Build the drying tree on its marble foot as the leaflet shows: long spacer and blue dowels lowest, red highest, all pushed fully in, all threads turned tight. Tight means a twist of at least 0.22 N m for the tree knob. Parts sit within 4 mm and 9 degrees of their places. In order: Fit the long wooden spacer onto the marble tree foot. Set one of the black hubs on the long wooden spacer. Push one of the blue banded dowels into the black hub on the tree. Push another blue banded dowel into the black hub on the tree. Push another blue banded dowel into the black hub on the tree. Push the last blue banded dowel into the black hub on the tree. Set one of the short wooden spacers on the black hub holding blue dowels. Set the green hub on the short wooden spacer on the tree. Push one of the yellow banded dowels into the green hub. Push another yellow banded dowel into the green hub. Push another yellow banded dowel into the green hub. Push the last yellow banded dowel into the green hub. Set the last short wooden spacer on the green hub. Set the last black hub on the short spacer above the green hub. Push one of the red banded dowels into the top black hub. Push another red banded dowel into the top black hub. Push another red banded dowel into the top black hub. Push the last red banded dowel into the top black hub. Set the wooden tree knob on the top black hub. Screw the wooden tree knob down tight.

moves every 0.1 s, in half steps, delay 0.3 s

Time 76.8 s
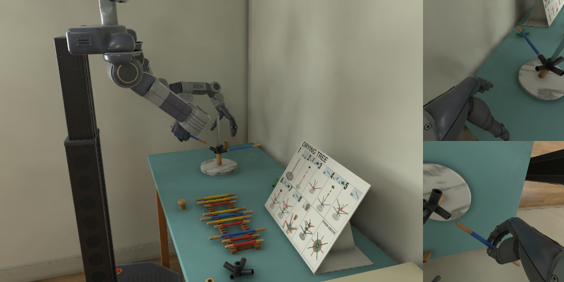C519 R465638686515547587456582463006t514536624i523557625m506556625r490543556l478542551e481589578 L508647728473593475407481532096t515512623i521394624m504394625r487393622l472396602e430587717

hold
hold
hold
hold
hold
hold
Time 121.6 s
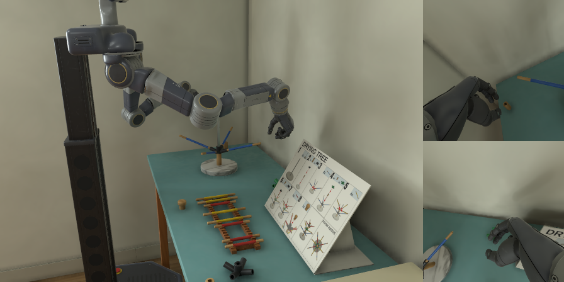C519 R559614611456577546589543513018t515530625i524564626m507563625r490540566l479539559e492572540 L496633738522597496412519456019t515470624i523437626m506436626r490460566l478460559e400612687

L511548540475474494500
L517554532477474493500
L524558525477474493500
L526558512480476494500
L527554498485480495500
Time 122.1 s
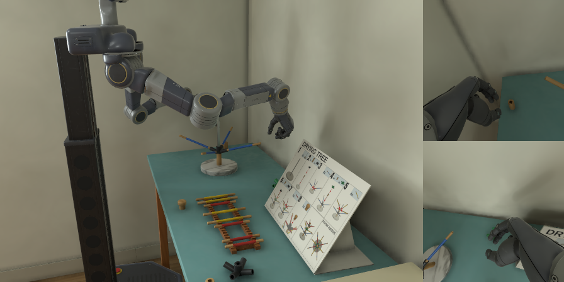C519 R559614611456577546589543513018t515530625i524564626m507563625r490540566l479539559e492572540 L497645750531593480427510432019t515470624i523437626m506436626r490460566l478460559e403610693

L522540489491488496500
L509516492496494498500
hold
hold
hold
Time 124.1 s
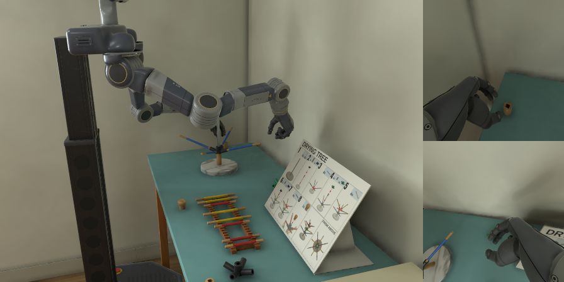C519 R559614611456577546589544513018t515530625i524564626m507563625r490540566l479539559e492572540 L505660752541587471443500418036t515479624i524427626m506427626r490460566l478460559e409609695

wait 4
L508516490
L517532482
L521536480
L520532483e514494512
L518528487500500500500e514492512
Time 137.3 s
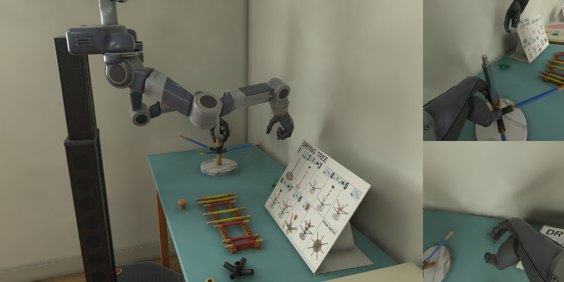C519 R559614611456577546589544513037t515521625i524573626m507573625r490540566l479539559e492572540 L503642676493588453403505524020t515472625i524437625m506438625r490457556l478458551e408611690

Li500491500m500489500l501502505
Li500493500r500503504l500501504
Lr500501505l500501506
L500498500r500501505
Lr500500504
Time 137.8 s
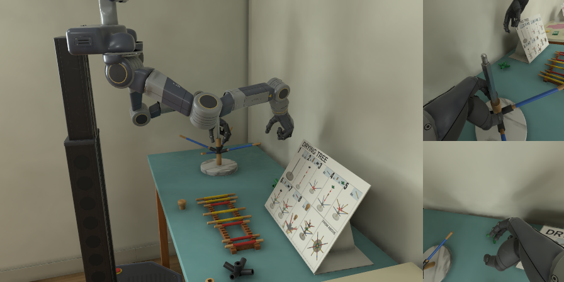C519 R559614611456577546589543513040t515519625i524575626m507575625r490540566l479539559e492572540 L503642676493588453403505524038t515480625i524427625m506427625r490458559l479460553e408611690

hold
R501502506498500497500 L497498499r500500501l501500501
R506510517497502490500 Lr500500501
R508534525494502487500 L500482507
R508562528494502483500 L504460518
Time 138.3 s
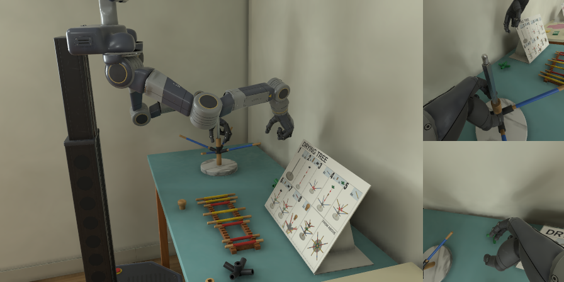C519 R559614611456577546589543513040t515519625i524575626m507575625r490540566l479539559e492572540 L503642676493588453403505524043t515482625i524424625m506424625r490460565l478461559e408611690

R510580524494506478500 L507446535504502502500
R514586515493508474500 L508444551508502505500
R516586500498508471500e478540502 L508452568509504506500
R519586481503508470500e470542493 L507466580511504510500
R520580467507508473500e464546491 L505472586511504510500
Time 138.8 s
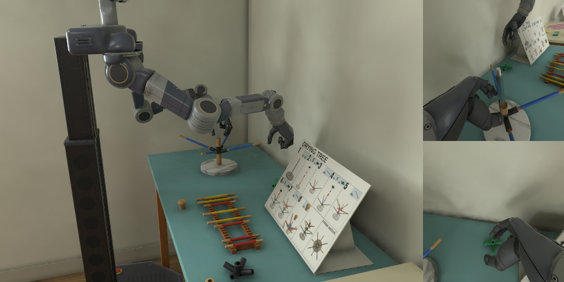C519 R563629618470585543595529508041t515519625i524575626m507575625r490540566l479539559e491577544 L504633682491589455403503525043t515482625i524424625m506424625r490460566l479461560e410609695

R516572465509508473500e464544494 L505474586512504509500
R512562477511506479500 L505476586513506511500
R503554498508504486500 L505476586513506511500
R499534505 L505476581512504509500
R498512501501500497500 L504476575511504507500e529448536
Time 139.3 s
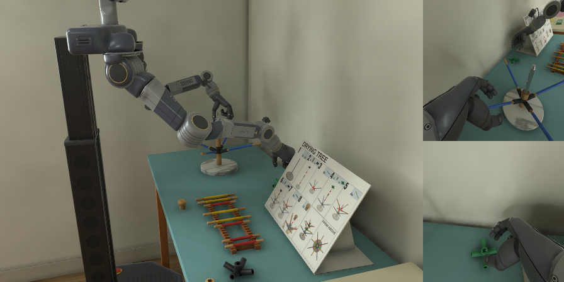C519 R568649613493588547600507502041t515519625i524575626m507575625r490540566l479539559e482588543 L506625702483591463404494528043t515482625i524424625m506424625r490460566l479461560e418597712

L503478563509502506500e528452530
L502478550508502505500e524460520
R496498498 L500484528
hold
hold
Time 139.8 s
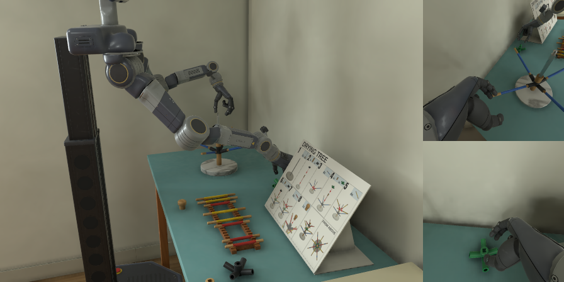C519 R570657613499587550600500501041t515519625i524575626m507575625r490540566l479539559e480592545 L507619725473593474407482531043t515482625i524424625m506424625r490460566l479461560e426583722

R497498499 L499500498
hold
hold
hold
hold
R498498497
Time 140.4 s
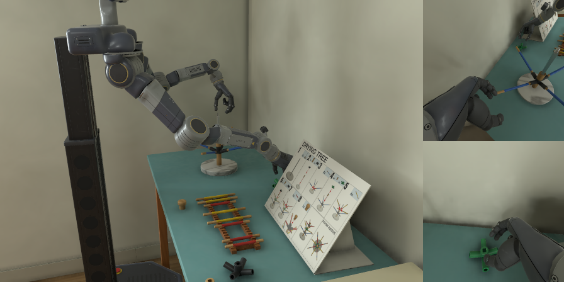C519 R570657613499587550600500501041t515519625i524575626m507575625r490540566l479539559e480592545 L508617728473593476407481531043t515482625i524424625m506424625r490460566l479461560e428580723

R497498495
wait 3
R498518504
R497538511
R497542514
R497540514
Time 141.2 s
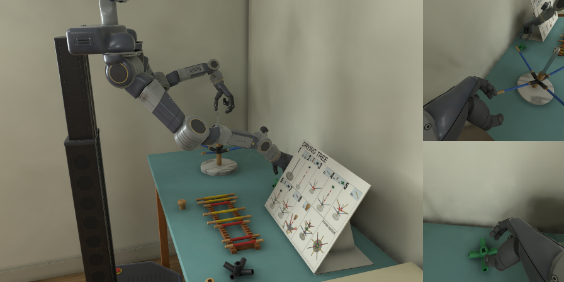C519 R570657613499587550600500501041t515519625i524575626m507575625r490540566l479539559e480592545 L508617728473593476407481531043t515482625i524424625m506424625r490460566l479461560e428580723

R496534512
R496526509
R498514504
hold
hold
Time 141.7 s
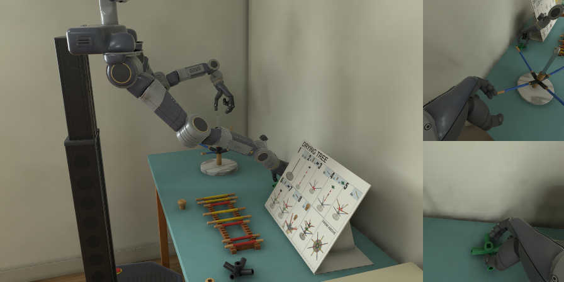C519 R569667616499587550600501501041t515519625i524575626m507575625r490540566l479539559e481593555 L508618728473593476407481531043t515482625i524424625m506424625r490460566l479461560e428580723

hold
hold
Rt500506500i500494500m500496500
Rt500507500m500495500
Rt500507500i500493500m500495500
Rt500506500i500493500m500495500
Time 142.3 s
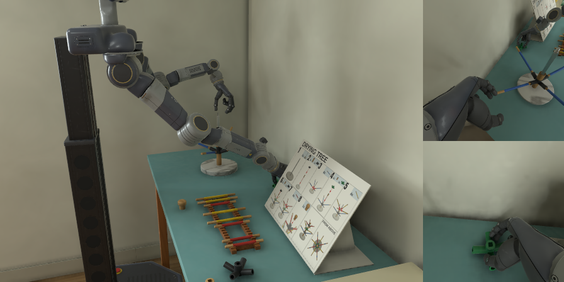C519 R570670617499587550600500501041t515519625i524575626m507575625r490540566l479539559e481593558 L508618728473593476407481531043t515482625i524424625m506424625r490460566l479461560e428580723

Rt500505500i500493500m500495500
Rt500505500i500493500m500495500
Rt500501500i500498500m500495500
Ri499499499m500495500
Rt500500499m500494500
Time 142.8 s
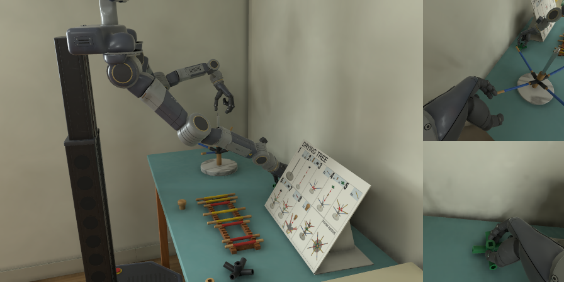C519 R570670617499587550600500501021t515529625i524564626m507566625r490540566l479539559e481593558 L508618728473593476407481531043t515482625i524424625m506424625r490460566l479461560e428580723

Rt500504499i499496499m500499499
Rt501510498i500494499m500499499r500500499
Rt501514497i500493499m499497498r500500497l500500497
Rt501515496i499493498m499495498
R497490499r500500497
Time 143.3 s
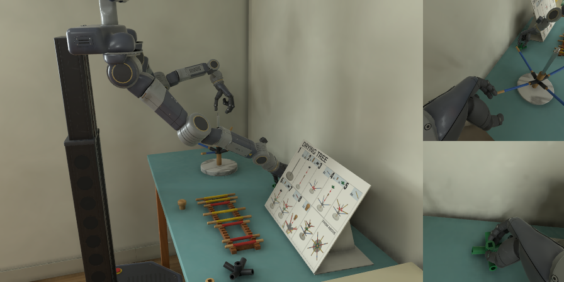C519 R570670617499587550600500501019t515528625i524562626m507562625r490540566l479539559e481593558 L508618728473593476407481531043t515482625i524424625m506424625r490460566l479461560e428580723

R497480499r500500497l501501498
R497466499i499492498l501501498
R495458496r500500497l500501498e507488465
R495454496e507488465
R496458498m500494497r500501497l500500498
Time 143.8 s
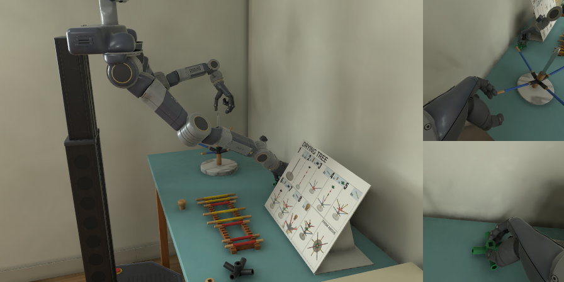C519 R570668618499587550600500501017t515530625i524562626m506562625r490540561l479540555e481592557 L508618728473593475407481531043t515482625i524424625m506424625r490460566l479461560e428580723

R497474499
Rt501509498i499493498m500496498l500501498
R496496498r500501499
hold
R496498498r499501499
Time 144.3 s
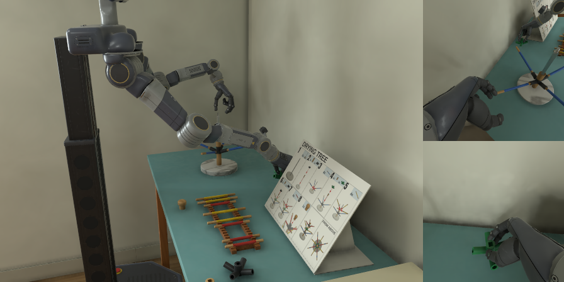C519 R570659617499587550600500501017t515530625i524562626m506562625r490541558l479541553e482591549 L507617728473593476407481531043t515482625i524424625m506424625r490460566l479461560e428580723

hold
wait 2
R488466512500496500500
R478434525500490500500
R468418536500482500500t502511497r500501500
R460418543500474500500t502512497i498493498e515478482
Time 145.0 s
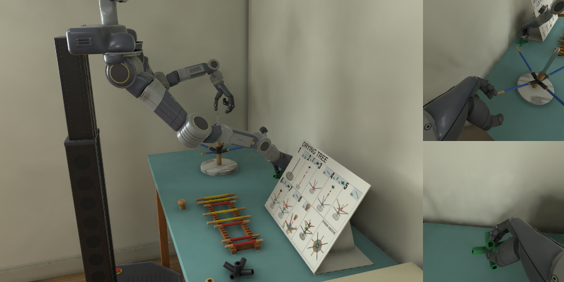C519 R570659617499587550600500501018t514529625i525562626m506562625r490542557l478542552e482591548 L508617728473593476407481531043t515482625i524424625m506424625r490460566l479461560e428580723

R459418548500468500500t502513496i498492497m500495498r500501499l500500499
R456420548501464502500
R456420548501462502500
R457422545501462502500
R456424543501464502500
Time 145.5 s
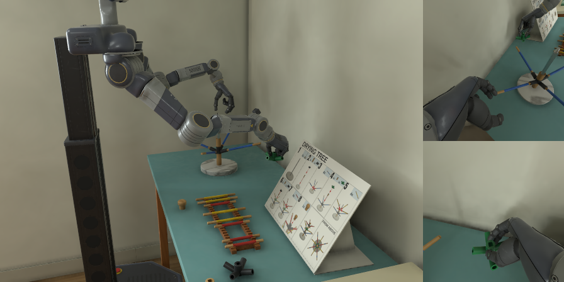C519 R561639627490587548598500520017t515530625i524562626m506562625r490543556l478542551e484587542 L507617728473593476407481531043t515482625i524424625m506424625r490460566l479461560e428580723

R455426541501464502500e524466513
R455428541502464499500e526466519
R455428541502464499500e524466525
R454430540501464502500
R452434541501464502500
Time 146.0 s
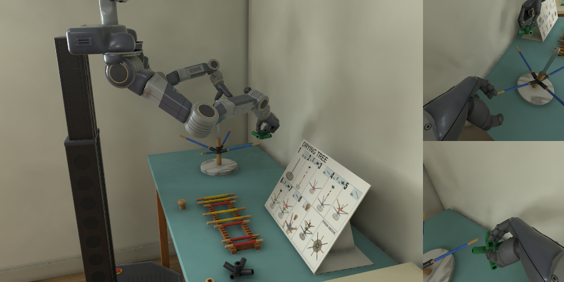C519 R549619640473587542585501552017t515530624i524562626m507562625r490543556l478542551e489579544 L508618728473593476407481531043t515482625i524424625m506424625r490460566l479461560e428580723

R449436543500464500500
R445436545500464500500
R444438546503464501500
R439444549503464501500
R431454551501464502500e510468555
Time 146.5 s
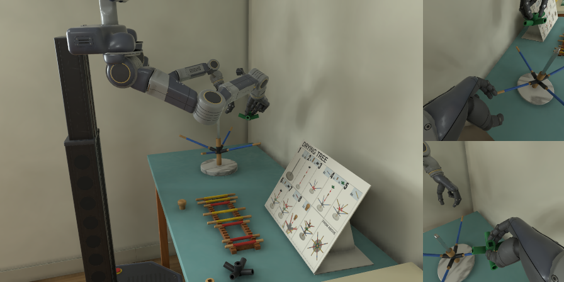C519 R536600651461587531563501578017t515530624i524562626m507562625r490543556l478542551e495570552 L508618728473593476407481531043t515482625i524424625m506424625r490460566l479461560e428580723

R424464556501466502500e506470557
R421486555502468499500
R423506551502470499500
R438528537501474502500
R457540526501480502500
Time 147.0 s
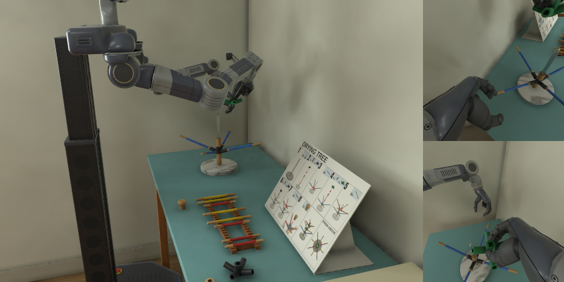C519 R518587665452586517534500594017t515530624i524562626m507562625r490543556l478542551e498562566 L508618728473593476407481531043t515482625i524424625m506424625r490460566l479461560e428580723

R478542511503488501500
R491536501
R498520497
hold
R498498497499500498500
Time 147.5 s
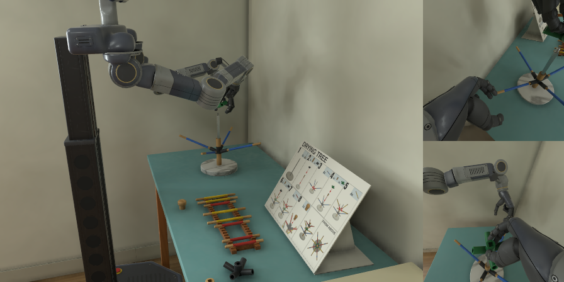C519 R504594675449586507512499599017t515530624i524562626m507562625r490543556l478542551e495566576 L507618728473593475407481531043t515482625i524424625m506424625r490460566l479461560e428580723

hold
hold
hold
hold
hold
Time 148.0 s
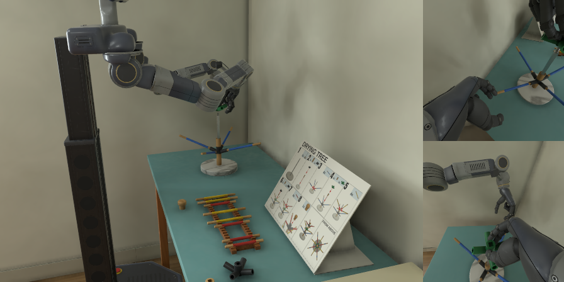C519 R504597675449586507512499599017t515530624i524562626m507562625r490543556l478542551e495567576 L508618728473593476407481531043t515482625i524424625m506424625r490460566l479461560e428580723

hold
R496502498501500497500
R495508496504500495500
R497508495502500496500
R497506495
R498504497
R498506497
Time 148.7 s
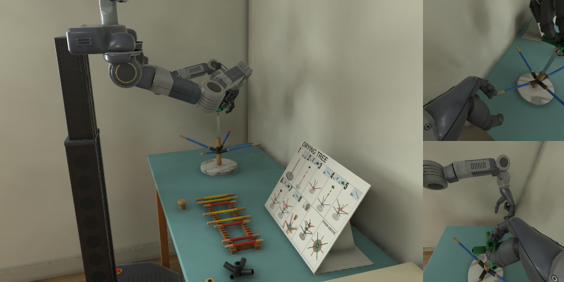C519 R504598675451587508512498599017t515530624i524562626m507562625r490543556l478542551e494568576 L508618728473593475407481531043t515482625i524424625m506424625r490460566l479461560e428580723

R499506498
R498506497
R498506497
R498508497
R498508497
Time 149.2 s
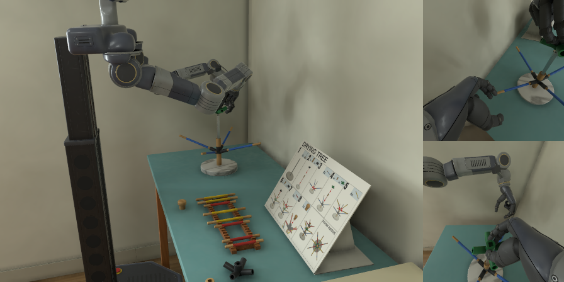C519 R504600675451587508512498599017t515530624i524562626m507562625r490543556l478542551e494569575 L508618728473593476407481531043t515482625i524424625m506424625r490460566l479461560e428580723

R496508498
R499508498
R499508498
R498506497
R496506498
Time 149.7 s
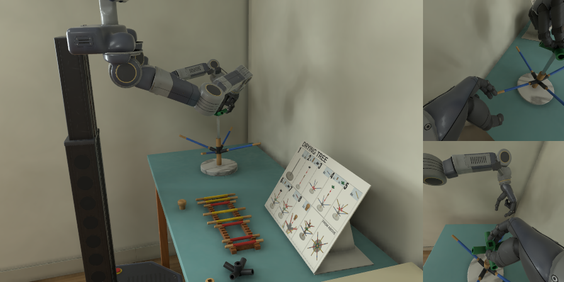C519 R504603674451587508512498599017t515530624i524562626m507562625r490543556l478542551e494570575 L508618728473593476407481531043t515482625i524424625m506424625r490460566l479461560e428580723

R498508497e501496502
R498508497
R498504497
hold
hold
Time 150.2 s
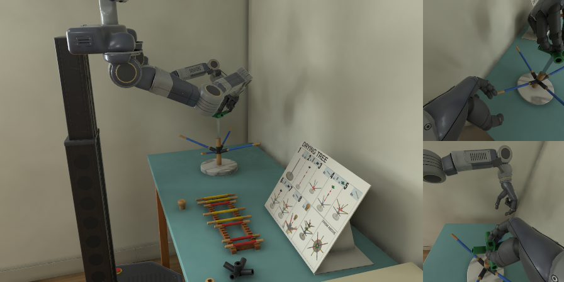C519 R504605675451587508512498599017t515530624i524562626m507562625r490543556l478542551e493571575 L508617728473593476407481531043t515482625i524424625m506424625r490460566l479461560e428580723

hold
R498518497
R498542497
R496560498499500498500
R496568498
R498568497501500497500
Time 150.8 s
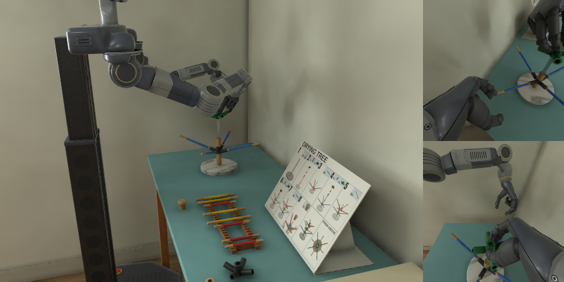C519 R504607675451587508512498599017t515530624i524562626m507562625r490543556l478542551e493571575 L507618728473593476407481531043t515482625i524424625m506424625r490460566l479461560e428580723

R498560497
R499546498
R499534498
R496524498499500498500e498500508
R496514498
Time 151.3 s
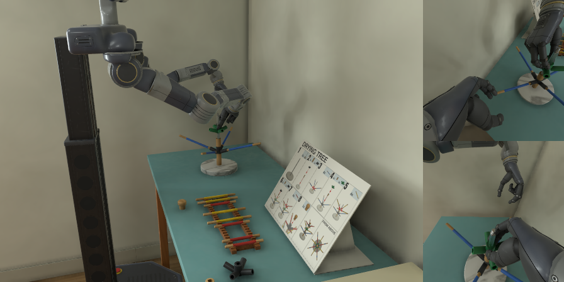C519 R504625675452588507512498599017t515530624i524562626m507562625r490543556l478542551e489579577 L508618728473593476407481531043t515482625i524424625m506424625r490460566l479461560e428580723

hold
hold
Rt502510498i499494499
R498502497t501503499i500498499m500499499
Rt500499500i500501500m500501500
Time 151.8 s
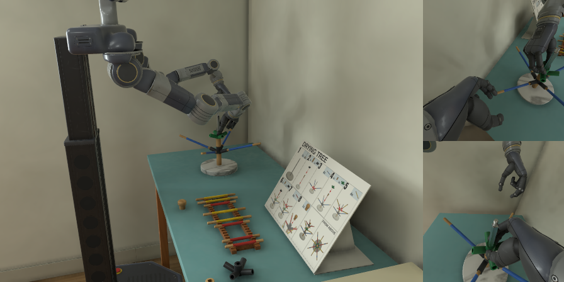C519 R504631675453588507512498599017t515530624i524562626m507562625r490543556l478542551e488579579 L507617728473593476407481531043t515482625i524424625m506424625r490460566l479461560e428580723

Rt500498500i500502500m500503500
Rt500497500i500503500m500504500
Rt500496500i500504500m500505500
Rt500491500i500511500m500512501r500499504l501498504
R498498497i499509500m500509501l500499503
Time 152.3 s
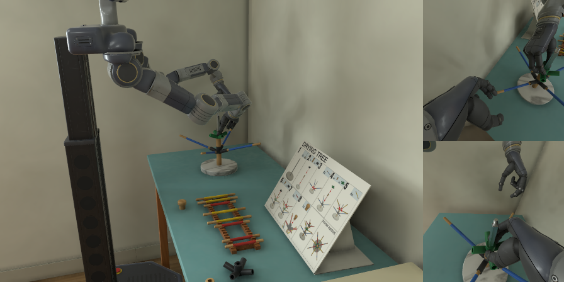C519 R504631675453588507512498599021t515528624i524564626m507564625r490543556l478542551e488580579 L508618728473593476407481531043t515482625i524424625m506424625r490460566l479461560e428580723

Rr500498507l501498506
Rt500499500r500500504l500500503
Rr500500504l500500503
Rr500500502l500500502
R501494497r500500502
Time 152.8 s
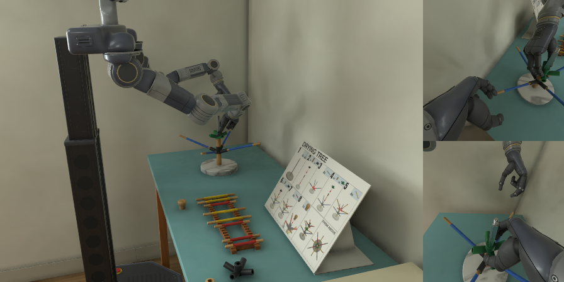C519 R504631675453588507512498599041t515519624i523575626m507575626r490541562l478540556e488580579 L508617728473593476407481531043t515482625i524424625m506424625r490460566l479461560e428580723

R511472495r500500502
R526452489501498497500r500499501l501500501
R539450467499494491500r500499501
R542462442498490485500
R537482419497488483500e518488445
R525500406496488482500
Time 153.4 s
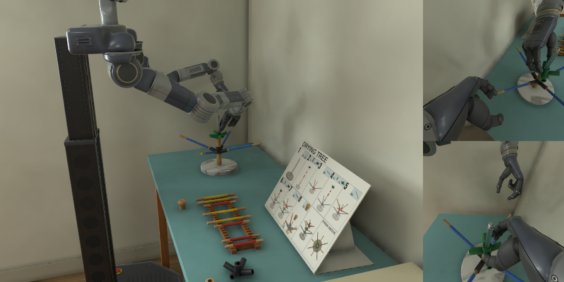C519 R507626674454588507511498599040t515519624i523575626m507575626r490541566l478540559e489577578 L507618728473593475407481531043t515482625i524424625m506424625r490460566l479461560e428580723

R507508400495486480500
R490510399496486479500
R476514402496486479500
R466518406496486482500e475522412
R462524406496486482500
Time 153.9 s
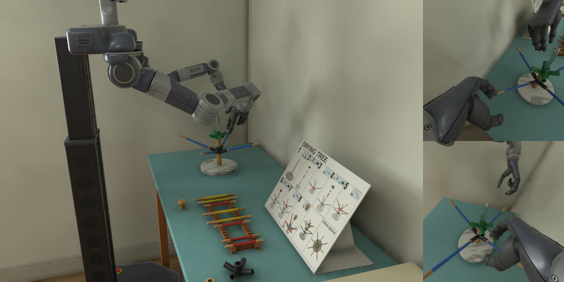C519 R516622655467594501502500600040t515519624i523575626m507575626r490540566l479540559e492577562 L508618728473593475407481531043t515482625i524424625m506424625r490460566l479461560e428580723

R461530409497486480500
R462536411497486480500
R465544411497488483500e441528430
R470550415498488485500e436526436
R472554419500488484500e431524444
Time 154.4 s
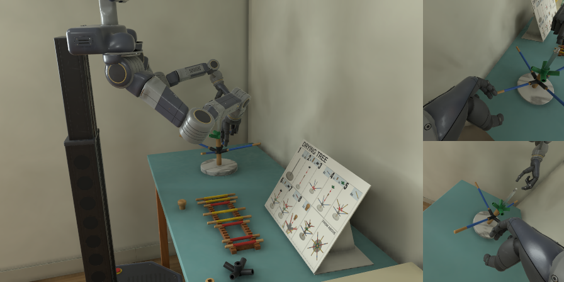C519 R508629627488599495488504599040t515519624i523575626m507575626r490540566l479540559e483585537 L507617728473593475407481531043t515482625i524424625m506424625r490460566l479461560e428580723

R474558422500490484500
R477562423499490487500
R481564430498492489500
R484564439498492489500
R488562461499494491500
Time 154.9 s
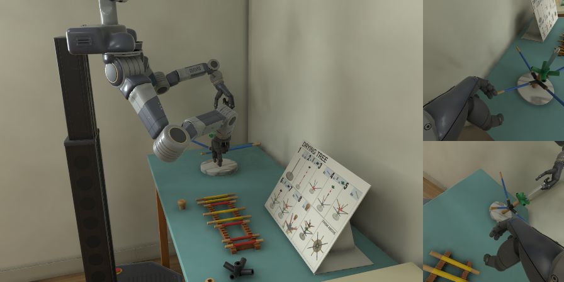C519 R502641606504600494479507598040t515519624i523575626m507575626r490540566l479540559e464593519 L508617728473593475407481531043t515482625i524424625m506424625r490460566l479461560e428580723

R493554481500496496500e483508499
R498532492499498498500
hold
hold
R497498499
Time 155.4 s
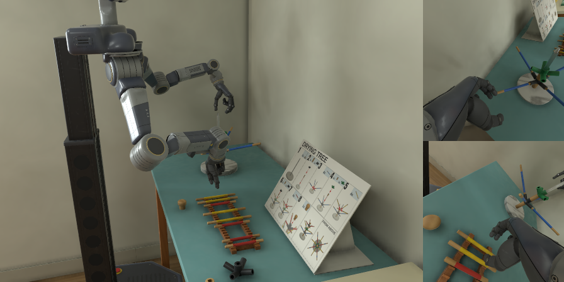C519 R498660591514599494473510596040t515519624i523575626m507575626r490540566l479540559e450597514 L507617728473593476407481531043t515482625i524424625m506424625r490460566l479461560e428580723

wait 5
R500500500
hold
hold
hold
Rt500509500i500490500m499491500
